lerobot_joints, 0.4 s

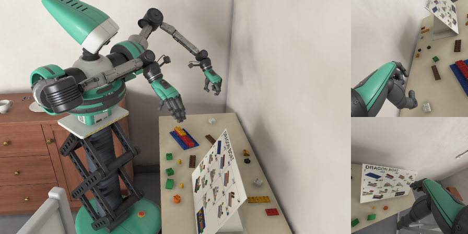R joints 114 22 -88 111 -106 92 -91, 429 40 1136, 0 0 -100, 100 0 0, 96, tips 15 -12 123, 21 106 124, 4 106 125, -13 107 122, -28 104 102. L joints 38 128 -78 104 -12 31 101, 263 591 954, -1 0 -100, -99 17 1, 25, tips 16 -19 107, 17 -75 108, 6 -44 74, -10 -40 66, -21 -39 60. Torso joints 291. Base. Camera 1086 -723 1700, -55 67 -50, 78 63 -2
{"right_j1.pos": 114.3, "right_j2.pos": 21.7, "right_j3.pos": -87.7, "right_j4.pos": 111.1, "right_j5.pos": -106.3, "right_j6.pos": 92.0, "right_j7.pos": -91.3, "right_grip.pos": 100, "right_thumb_x.pos": 14.9, "right_thumb_y.pos": -12.0, "right_thumb_z.pos": 123.1, "right_index_x.pos": 21.1, "right_index_y.pos": 105.6, "right_index_z.pos": 124.2, "right_middle_x.pos": 3.9, "right_middle_y.pos": 106.3, "right_middle_z.pos": 125.3, "right_ring_x.pos": -12.5, "right_ring_y.pos": 106.7, "right_ring_z.pos": 121.6, "right_little_x.pos": -28.1, "right_little_y.pos": 104.4, "right_little_z.pos": 102.2, "left_j1.pos": 38.2, "left_j2.pos": 128.1, "left_j3.pos": -77.8, "left_j4.pos": 104.2, "left_j5.pos": -12.3, "left_j6.pos": 30.8, "left_j7.pos": 101.0, "left_grip.pos": 26, "left_thumb_x.pos": 16.1, "left_thumb_y.pos": -19.0, "left_thumb_z.pos": 106.8, "left_index_x.pos": 16.5, "left_index_y.pos": -74.6, "left_index_z.pos": 108.0, "left_middle_x.pos": 6.1, "left_middle_y.pos": -43.6, "left_middle_z.pos": 74.1, "left_ring_x.pos": -9.8, "left_ring_y.pos": -40.2, "left_ring_z.pos": 65.8, "left_little_x.pos": -21.0, "left_little_y.pos": -38.9, "left_little_z.pos": 59.5, "t1.pos": 290.7, "forward.pos": 0.0, "left.pos": 0.0, "turn_left.pos": 0.0}

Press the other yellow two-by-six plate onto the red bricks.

{"right_j1.pos": 114.4, "right_j2.pos": 21.7, "right_j3.pos": -87.6, "right_j4.pos": 111.4, "right_j5.pos": -106.3, "right_j6.pos": 92.2, "right_j7.pos": -91.1, "right_grip.pos": 100, "right_thumb_x.pos": 14.9, "right_thumb_y.pos": -12.0, "right_thumb_z.pos": 123.1, "right_index_x.pos": 21.1, "right_index_y.pos": 105.6, "right_index_z.pos": 124.3, "right_middle_x.pos": 3.9, "right_middle_y.pos": 106.3, "right_middle_z.pos": 125.3, "right_ring_x.pos": -12.6, "right_ring_y.pos": 106.7, "right_ring_z.pos": 121.6, "right_little_x.pos": -28.2, "right_little_y.pos": 104.3, "right_little_z.pos": 102.2, "left_j1.pos": 38.4, "left_j2.pos": 128.4, "left_j3.pos": -78.1, "left_j4.pos": 104.5, "left_j5.pos": -12.2, "left_j6.pos": 30.8, "left_j7.pos": 100.8, "left_grip.pos": 26, "left_thumb_x.pos": 15.9, "left_thumb_y.pos": -18.9, "left_thumb_z.pos": 106.6, "left_index_x.pos": 16.2, "left_index_y.pos": -74.3, "left_index_z.pos": 108.0, "left_middle_x.pos": 6.1, "left_middle_y.pos": -43.6, "left_middle_z.pos": 74.2, "left_ring_x.pos": -9.9, "left_ring_y.pos": -40.2, "left_ring_z.pos": 65.2, "left_little_x.pos": -21.6, "left_little_y.pos": -39.0, "left_little_z.pos": 59.0, "t1.pos": 290.7, "forward.pos": 19.2, "left.pos": -5.5, "turn_left.pos": -13.4}
